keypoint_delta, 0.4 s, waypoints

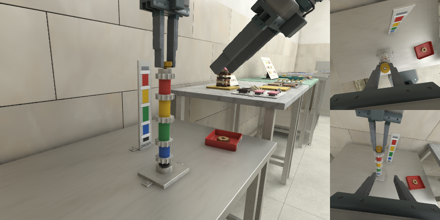R 138 7 465, -53 71 47, 67 0 75, 66. L 1 -1 528, 0 100 0, 69 0 73, 33. Base. Camera 318, 0 23 97, 100 -1 0

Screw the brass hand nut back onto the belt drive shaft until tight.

R500500500500500500500500500 L500500500483500470520500531 B500500500
